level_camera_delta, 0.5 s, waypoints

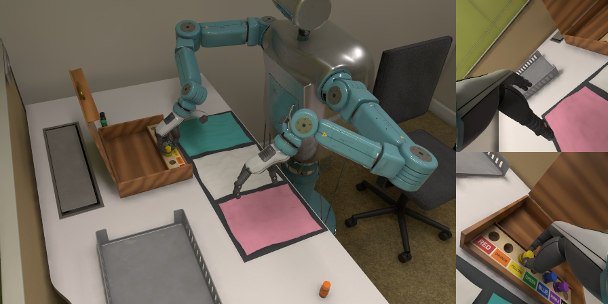R -164 892 1051, 0 100 1, -90 1 -43, 6, tips 15 32 124, 16 60 125, 7 45 63. L 116 754 745, 0 100 0, 91 0 42, 96, tips 15 12 123, 21 -106 124, 4 -106 125. Base. Camera 955, 3 65 76, 100 -5 0

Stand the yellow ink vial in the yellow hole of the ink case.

R500510500500500500494t501513496i502487495m500500500 L500500500
